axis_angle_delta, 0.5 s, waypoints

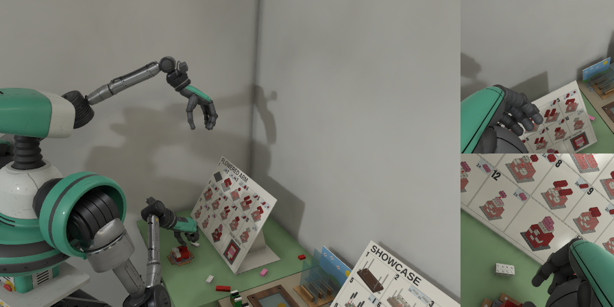R 463 -170 58, 14 -4 -99, 86 -50 15, 9, tips 15 30 123, 16 67 125, 7 43 74, -10 40 66, -21 39 60. L 507 -196 500, -27 -22 -94, -82 57 10, 45, tips 15 -17 124, 21 -77 125, 4 -77 125, -13 -77 122, -28 -80 109. Base. Camera -427 -862 878, 79 47 -38, 52 -85 3

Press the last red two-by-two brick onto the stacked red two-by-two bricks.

right position: 0.5 -0.5 -0.5; rotation: -0.92 0.37 -0.10 0.4; gripper: 1.4; thumb: -0.1 -0.5 0.1; index: 0.0 0.0 0.0; middle: 0.0 0.0 0.0; ring: 0.0 0.0 0.0; little: -0.1 0.0 0.0
left position: 0.3 -0.1 -0.1; rotation: 0.35 0.94 0.00 0.1; gripper: 4.5; thumb: 0.0 0.0 0.0; index: 0.0 0.0 0.0; middle: 0.0 0.0 0.0; little: 0.0 0.0 0.0
base: 0.0 0.0 0.0
